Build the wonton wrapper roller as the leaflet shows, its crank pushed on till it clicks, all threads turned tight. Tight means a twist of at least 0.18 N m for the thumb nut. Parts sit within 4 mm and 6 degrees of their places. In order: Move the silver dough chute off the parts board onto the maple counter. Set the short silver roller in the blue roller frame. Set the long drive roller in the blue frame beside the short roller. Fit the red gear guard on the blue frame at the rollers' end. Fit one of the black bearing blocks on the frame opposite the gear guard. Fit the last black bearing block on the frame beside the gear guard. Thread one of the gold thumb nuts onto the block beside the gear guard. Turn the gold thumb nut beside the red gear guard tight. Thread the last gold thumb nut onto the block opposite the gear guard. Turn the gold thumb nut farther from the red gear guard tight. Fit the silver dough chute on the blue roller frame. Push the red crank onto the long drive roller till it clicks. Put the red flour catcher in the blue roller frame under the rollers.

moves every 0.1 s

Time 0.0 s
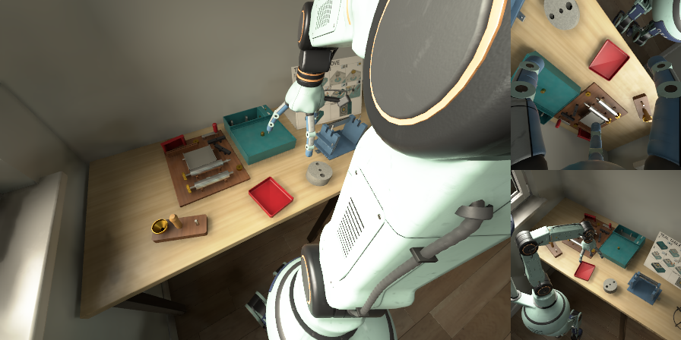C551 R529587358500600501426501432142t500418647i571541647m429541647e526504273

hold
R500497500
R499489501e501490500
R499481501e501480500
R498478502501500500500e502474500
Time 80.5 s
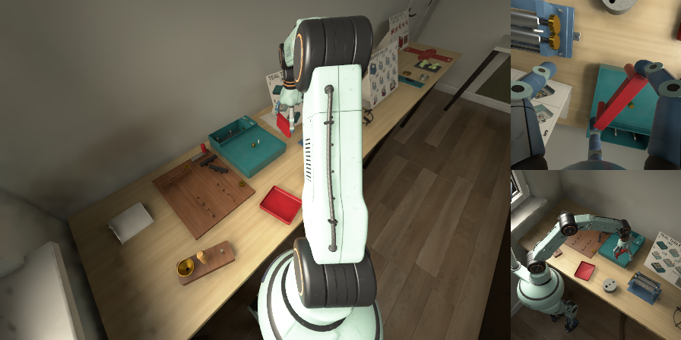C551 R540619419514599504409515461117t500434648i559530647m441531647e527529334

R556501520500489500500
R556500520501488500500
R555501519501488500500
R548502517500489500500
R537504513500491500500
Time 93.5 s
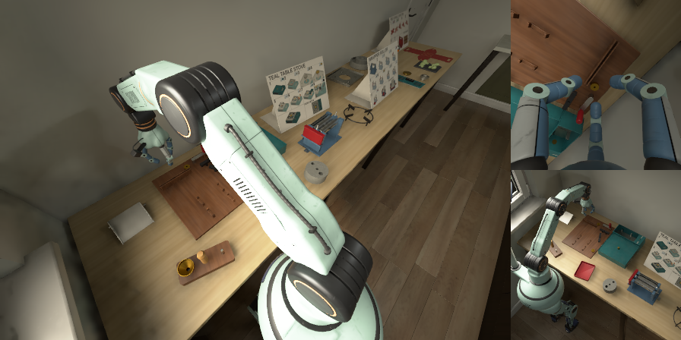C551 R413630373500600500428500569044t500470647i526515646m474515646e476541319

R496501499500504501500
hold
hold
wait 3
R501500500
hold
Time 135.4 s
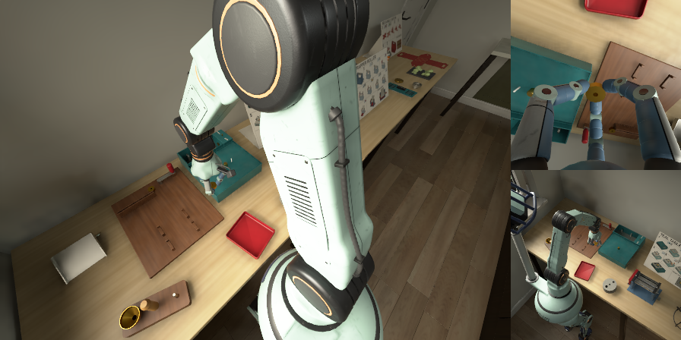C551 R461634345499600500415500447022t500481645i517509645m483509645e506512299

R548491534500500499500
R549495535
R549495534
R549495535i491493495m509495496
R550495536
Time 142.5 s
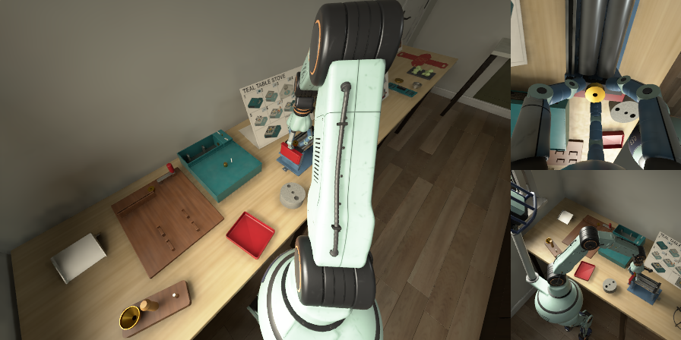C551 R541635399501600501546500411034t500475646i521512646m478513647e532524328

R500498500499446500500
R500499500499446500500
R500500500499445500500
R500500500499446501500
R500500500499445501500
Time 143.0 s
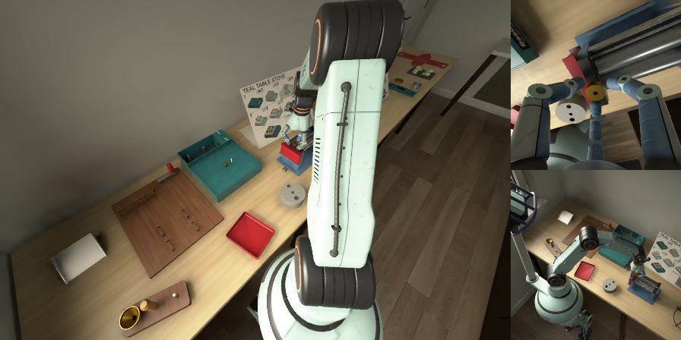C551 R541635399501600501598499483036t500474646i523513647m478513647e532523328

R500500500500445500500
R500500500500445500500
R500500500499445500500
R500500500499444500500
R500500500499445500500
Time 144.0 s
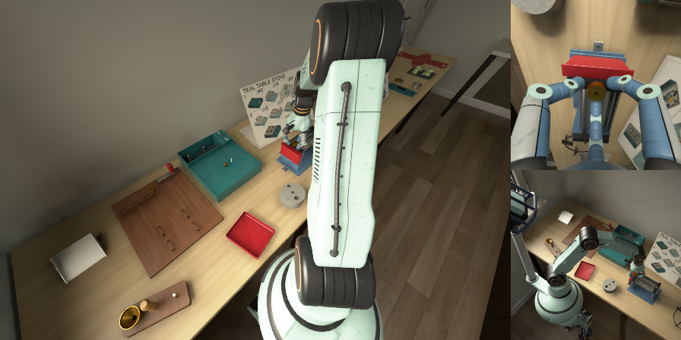C551 R541635399501600501470500595036t500474646i523513647m478513647e532523327

R500500500499445500500
R500500500499445500500
R500500500500445501500
R500500500500445501500
R500500500499445500500
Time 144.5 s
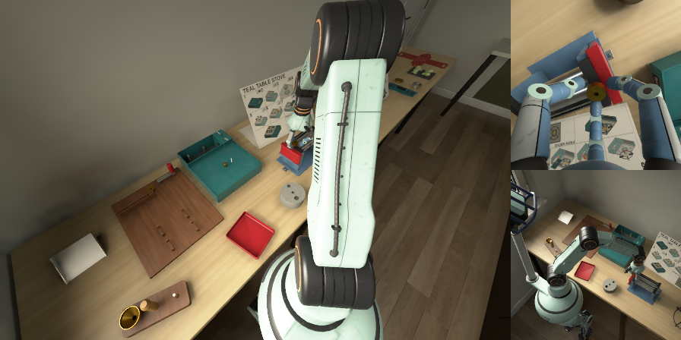C551 R541635399501600501401500513036t500474646i523513647m478513647e532523327

R500500500499445499500
R500500500499445500500
R500500500500445500500t500506500i495497500m506497500
R500500500500446500500t500503500i498499499m503499499
R500500500499449500500t500507498i490495496m510494496
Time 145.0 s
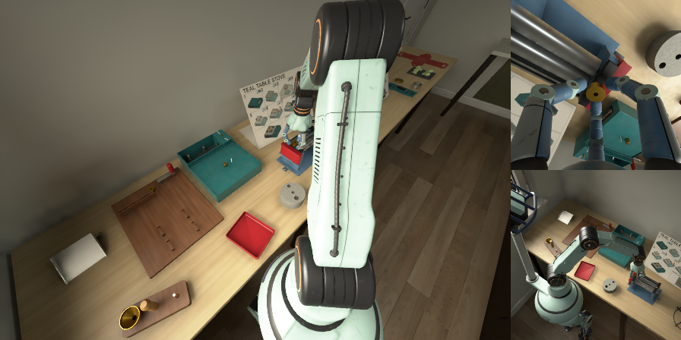C551 R541635399501600501438502421029t500478647i520511647m481511647e532523327

R500500500499469500500t500505500i496498500m505497500
R500500500500488500500m498501501
Rt500502499i498498499m504498498
Rt500508495i489493493m514493492
R500501500500504500500t500510494i487493492m516492491
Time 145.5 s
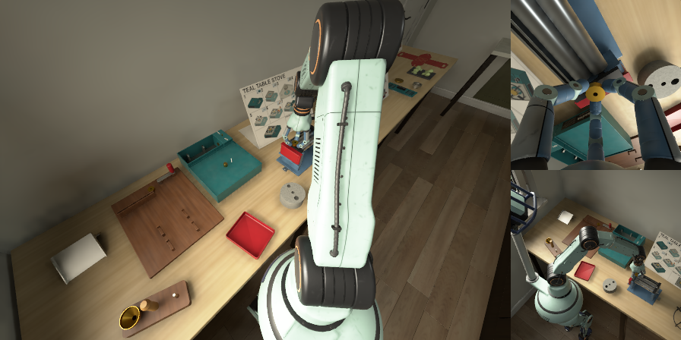C551 R541635399501600501463501407022t500481646i516509645m483509646e532523327

R500500500500523500500i489494494m515493493
R500499500501543500500t500509496m514493493
R500499500501553500500i488496494m513492493
R500499500501555500500t500510496i486495493m515490492
R500499501500555500500t500512494i483494491m517489490
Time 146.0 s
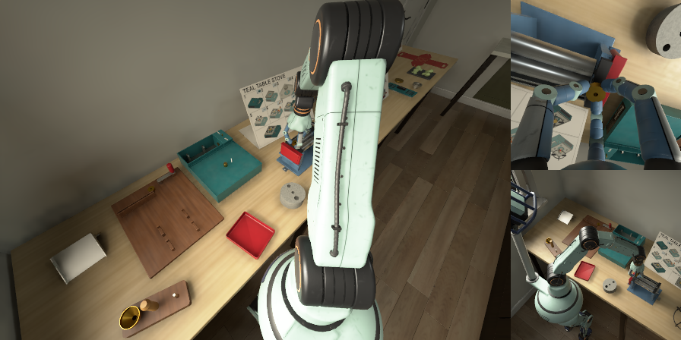C551 R541635399501600501410501457021t500482645i516508645m484510645e532523327

R500499501500555500500t500513494i481493490m519487489
R500500500501555500500m518487489
R500499500501556500500
R500499501501555500500
R501500501501554500500
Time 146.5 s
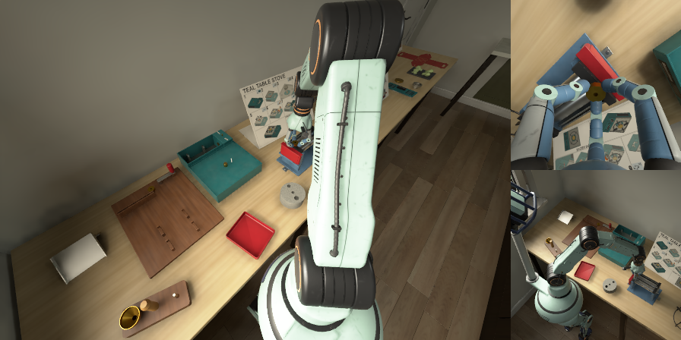C551 R541635399501600501417500556021t500482645i516508645m484510645e532523328

R501499501501554500500
R501499501500555500500
R501500501500554500500
R501499500501555500500i480494490
R501499500501555499500
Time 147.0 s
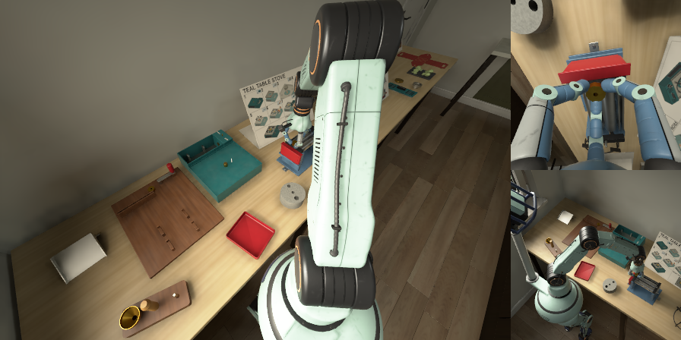C551 R541635399501600501504499600021t500482645i516508645m484510645e532523328

R501500500500555499500
R501499500501555500500
R501499500501554500500
R501500500501555500500
R501500500501555500500i480495490
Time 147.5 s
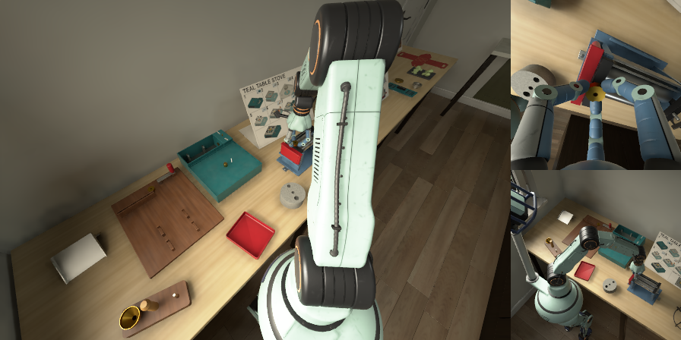C551 R541635400501600501587499548021t500482645i516508645m484509645e532524328

R501499499501555500500
R501499499500555500500
R501500499500556500500
R501500499501555500500
R500499499501555499500
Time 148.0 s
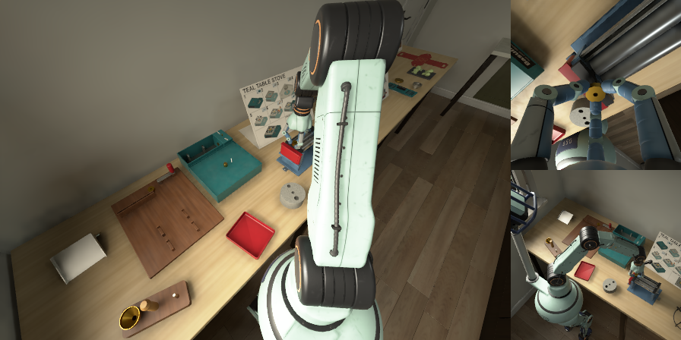C551 R541635400501600501586500450021t500482645i515509645m483509645e532524328

R500499499500555499500t500510496i486495493m514490492
R500500499500555500500t500503499i495499498m505497498
R500500499501551500500t500499500i501501500m499501500
R500500500501532500500t500497500i502502500m498502500
R500500500500512500500t500496500i503502500m497502500
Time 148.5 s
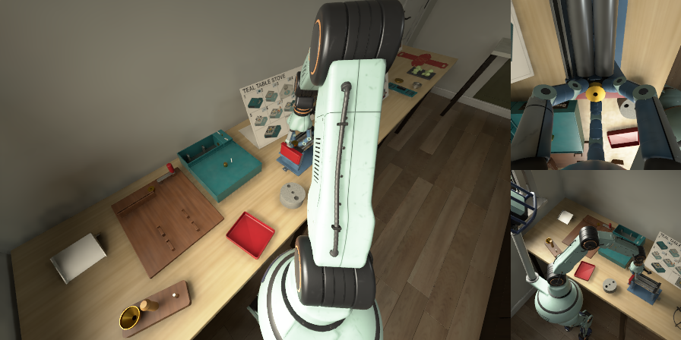C551 R541635400501600501516501401025t500479646i518509645m482511646e532524328

hold
Rt500499500
R500500500500496500500t500498500i502502501m498501500
R500500500500477500500i503502501m498501500
R500500500499456500500t500498501i503502501
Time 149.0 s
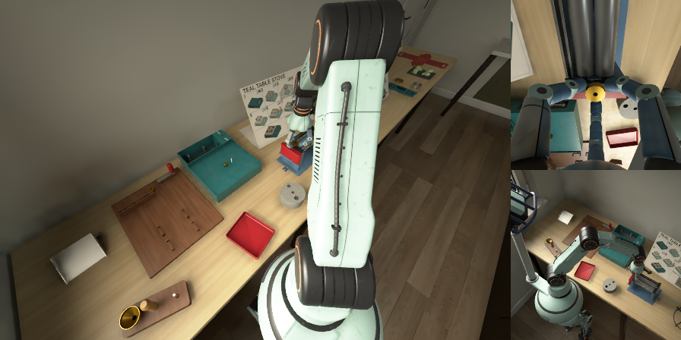C551 R541635399501600501520501402032t500476646i520511646m479512646e532524328

R500500500499446500500t500498501m498501501
R500500500500445500500
R500500500500446500500
R500500500499445500500
R500500500499445500500
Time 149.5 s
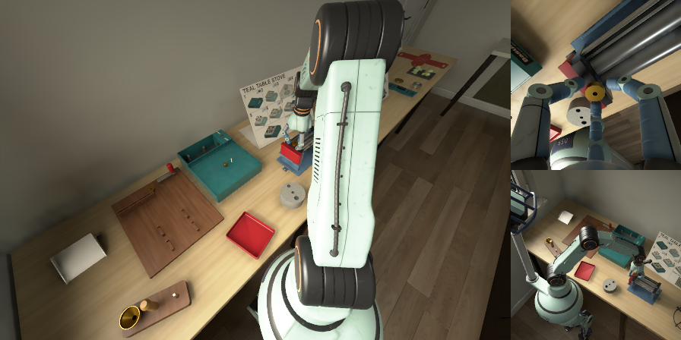C551 R541635399501600501596499473036t500474647i522513646m477514647e532524328

R500500500499446500500
R500500500499446500500
R500500500499445501500
R500500500499446501500
R500500500499445500500
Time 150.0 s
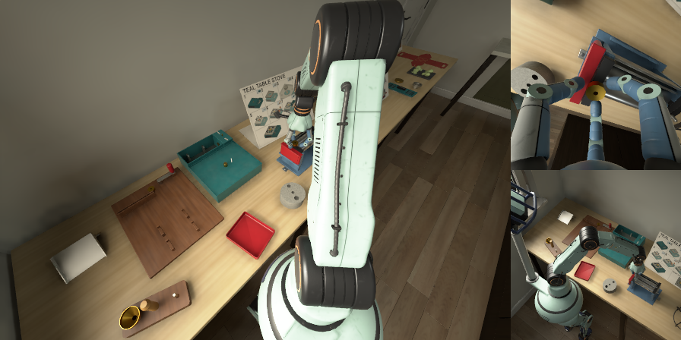C551 R541635399501600501573499568036t500474647i522513646m477514647e532524328

R500500500500445500500
R500500500500445500500
R500500500499445500500
R500500500499445500500
R500500500499445500500
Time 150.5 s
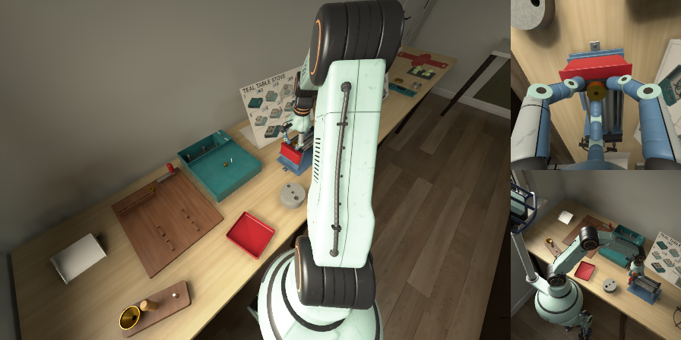C551 R541635399501600501479499598036t500474647i522513646m477514647e532524328

R500500500499445500500
R499500500499446500500
R500500500499445500500
R500500500500445500500
R500500500500445500500
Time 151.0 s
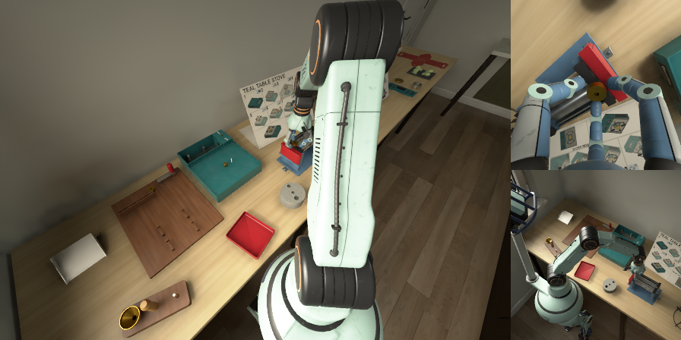C551 R541635399501600501406501533036t500474647i522513646m477514647e532524328

R500499500499445500500
R500500500499445500500
R500500500499445500500
R500500500499445500500t500506500i496498501m505497500
R500500500499445500500t500503500i499500500m502498499
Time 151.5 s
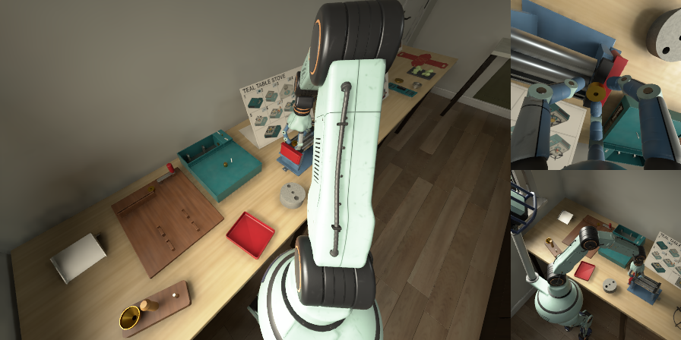C551 R541635399501600500423501436035t500475647i522512647m478513647e532524328

R500500500500448500500t500507497i491495496m510494496
R500500500500468500500t500505500i495497500m504497500
R500500500500489500500i497499501m502499501
Rt500501500i499500500m502500499
Rt500507496i491495494m511495494
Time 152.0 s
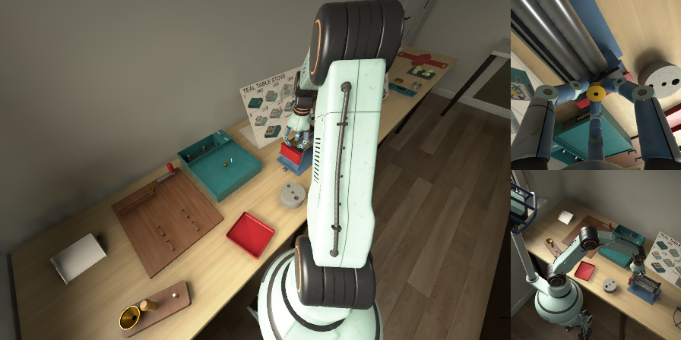C551 R541635400501600501463501407024t500480647i517510647m482510647e532523328

R500501500500504500500t500513492i483490489m519490489
R500500500500523500500t500514492i482490489m520489488
R500499500501544500500t500508496i489494494m513493493
R500499500501553500500
R500499500501554500500t500509496i486495493m514490493
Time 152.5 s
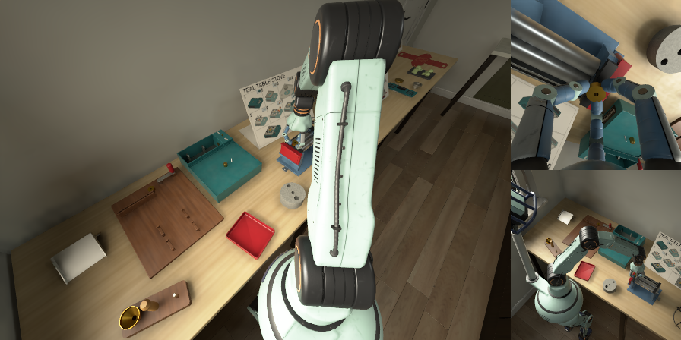C551 R541635399501600501420502440021t500481645i517508645m484510645e532524328

R500499500500554500500t500511495i483494492m515489491
R500499500500555500500t500513494i481493490m517488490
R500500500501555500500
R500499500501554500500
R500499501501555500500
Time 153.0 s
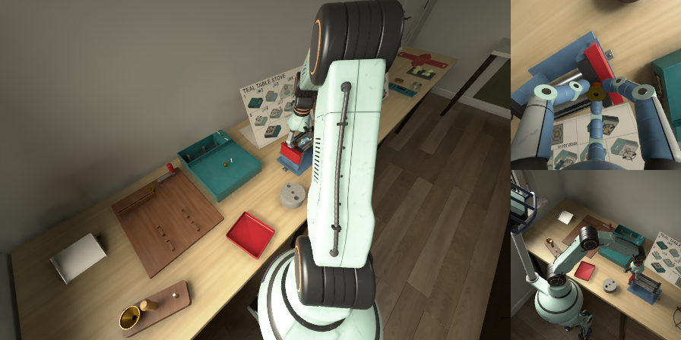C551 R541635399501600501407501536021t500481645i516508645m484510645e532524328

R500500501500555500500i481494490m517488489
R500499501501555500500
R501499501501555500500
R501499501501555500500
R501499501500555500500
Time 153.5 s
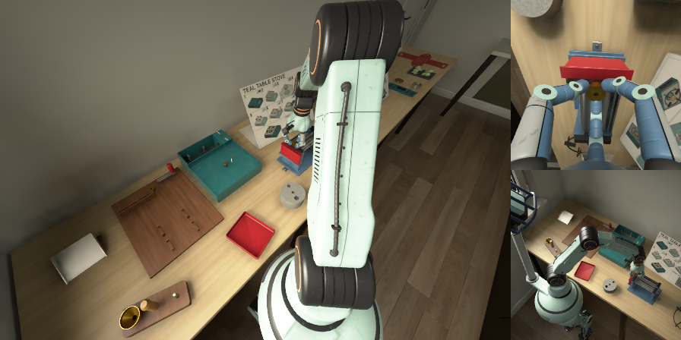C551 R541635399501600501483499599021t500481645i517508645m484510645e532524328

R501499501500555500500
R501499501501554499500
R501499500501555499500i480495490m516488490
R501499500501555500500
R501499500501555500500
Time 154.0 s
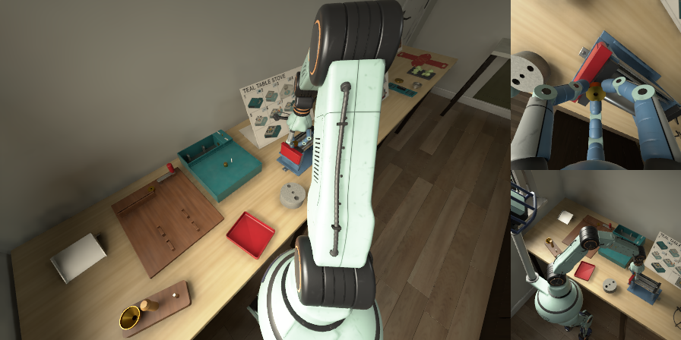C551 R541635399501600501569499572021t500481645i516508645m484509645e532524328

R501499500501554500500
R501499500501555500500
R501499500501555500500
R501499500500555499500
R501499499500555499500
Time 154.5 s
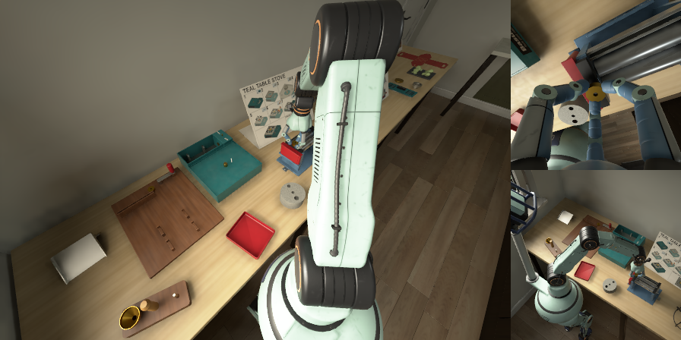C551 R541635400501600501598500478021t500481645i515509645m483508645e532524328

R501499499501555500500
R501499499501555500500t500510495i486495493m514492492
R500499500501554500500t500504499i495498498m505497498
R500499500500550500500t500499500i501500500m499501500
R500499499500533500500t500497500i503502500m498501500
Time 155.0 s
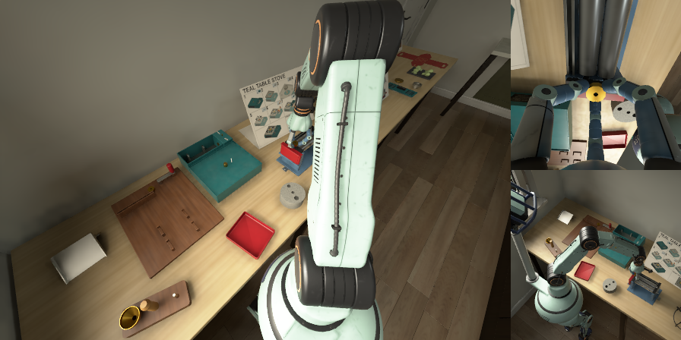C551 R541635400501600501525501403023t500480646i516509645m482510646e532524328

R500500500t500496500i503502500m497501500
hold
Rm498501500
R500500500500496500500t500498500i502502500m498502500
R500500500500477500500i503502501
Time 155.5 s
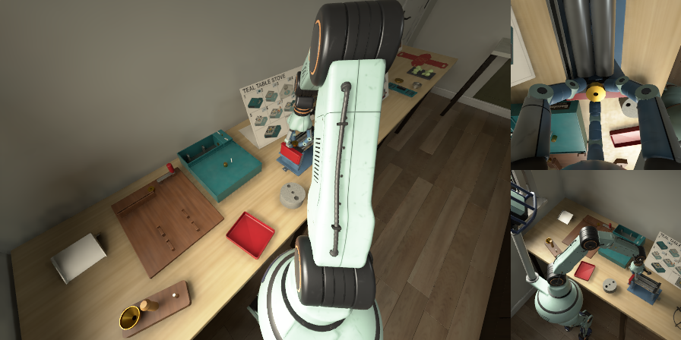C551 R541635400501600501516501401031t500476646i519511645m479511646e532524328

R500500500500457500500t500498501m499502501
R500500500499448500500i502501501
R500500500499446500500
R500500500500445500500
R500500500500445500500
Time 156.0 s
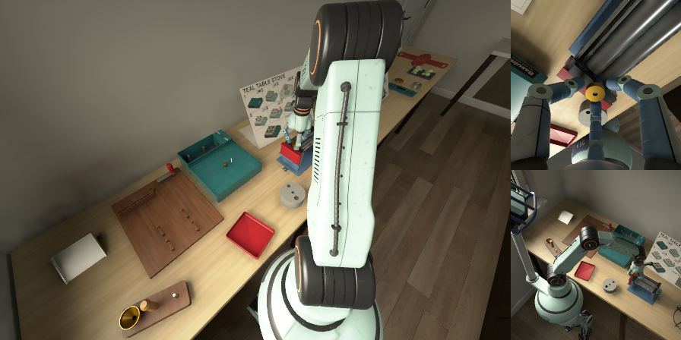C551 R541635400501600501583500445036t500474647i522513646m477513647e532524328

R500500500499445500500
R500500500499445500500
R500500500499446500500
R500500500499445500500
R500500500499445500500
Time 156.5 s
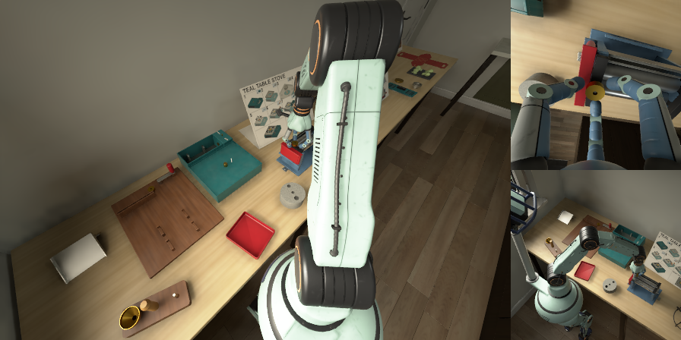C551 R541635400501600501590498543036t500474647i522513646m477513647e532524328

R500500500499446501500
R500500500499445501500
R500500500500446500500
R500500500500445500500
R500500500499445500500
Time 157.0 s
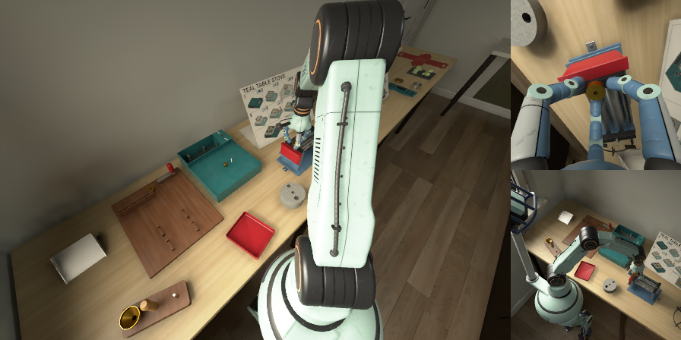C551 R541635400501600501500499600036t500474647i522513646m477513647e532524328

R500500500499445500500
R500500500499445500500
R500500500499446500500
R500500500499444500500
R500500500500445500500
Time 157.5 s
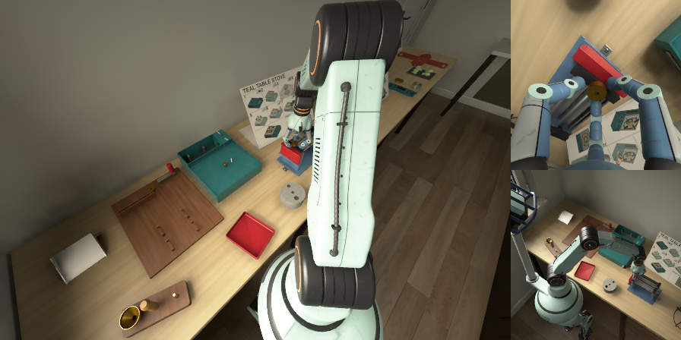C551 R541635400501600500414501551036t500474647i522513646m477513647e532524328

R500500500500446500500
R500500500499445500500
R500500500499445500500
R500500500499445500500
R500500500500445500500t500506500i496497500m505497500
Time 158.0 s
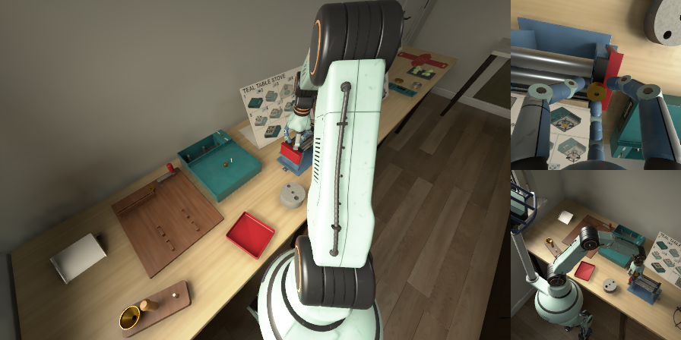C551 R541635399501600501412501453036t500474647i522513646m477513647e532524328

R499500500500445500500t500503499i499499499m502499499
R500500500499449500500t500507497i491495497m509495496
R500500500499468500500t500505500i497498500m504497500
R500500500500488500500t500502501m499500501
Rt500500499i499499500m503499499
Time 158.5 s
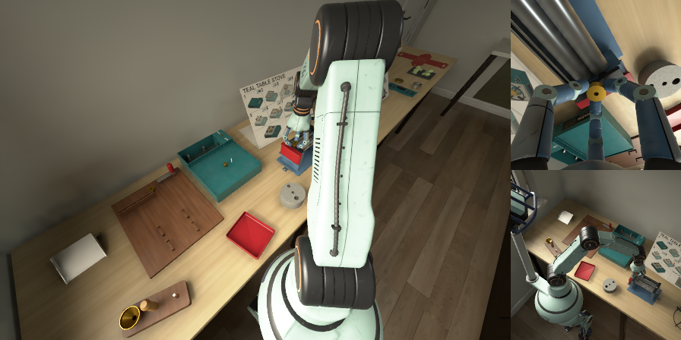C551 R541635400501600501462501407024t500480646i517510646m482510646e532524328

Rt500506496i489494494m512495494
Rt500513493i482490489m519490489
Rt500514494i482490490m520490489
R500499500500512500500t500510495i486492492m516493491
R500499500500534500500t500507497i489494494m513495494
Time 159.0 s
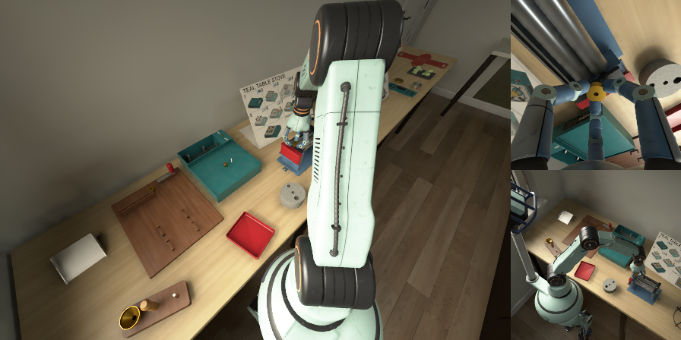C551 R541635399501600501457501410021t500482645i516509645m483509645e532524328

R500499500501550500500m512495494
R501499500501555500500t500508496i487494493m513494493
R500499500501555500500t500510496i484492492m515492492
R500499500500555500500t500511494i482491490m517491490
R500499500500555500500t500512494i481491489m517490490
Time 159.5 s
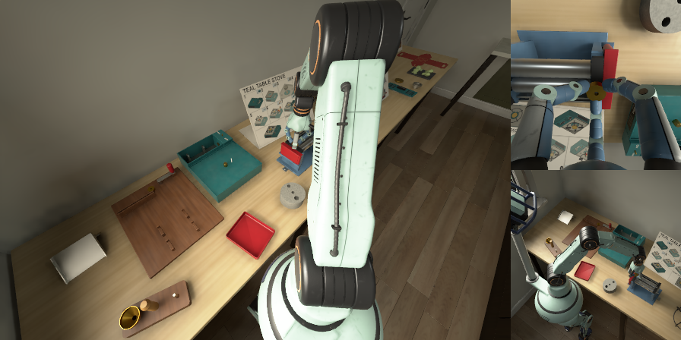C551 R541635400501600501403501476021t500481645i517509645m484509645e532524328

R500499500501554500500
R500499500501555500500
R500499500501555500500m517491490
R500499500501555500500
R500499500501555500500
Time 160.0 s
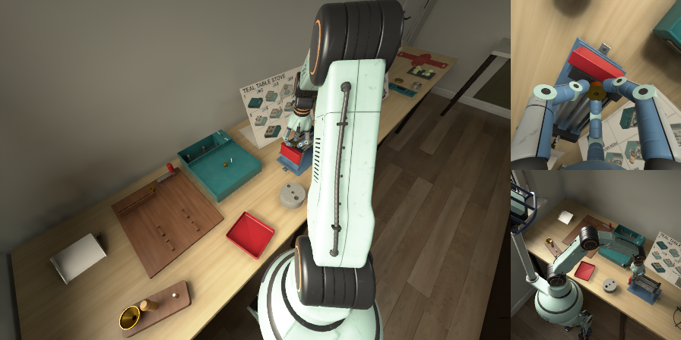C551 R541635399501600501437500578021t500482645i517508645m484509645e532524328

R500499500500555500500
R500499501500555500500
R500499501501554500500
R500499501501555500500
R500499501501555500500
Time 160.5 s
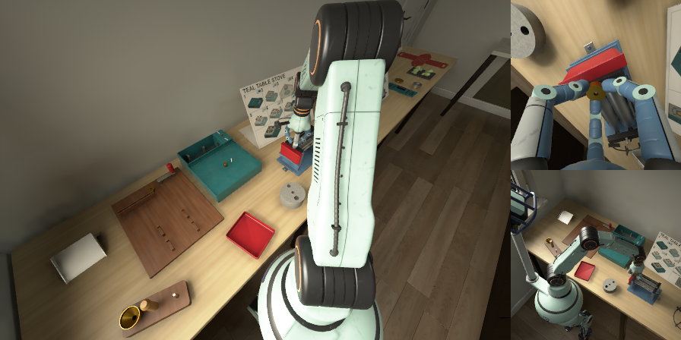C551 R541635400501600501534499594021t500481645i517508645m484509645e532524328

R500499501501555499500
R500499501501555499500
R500499501501555500500
R500499501501555500500
R500499501501555500500
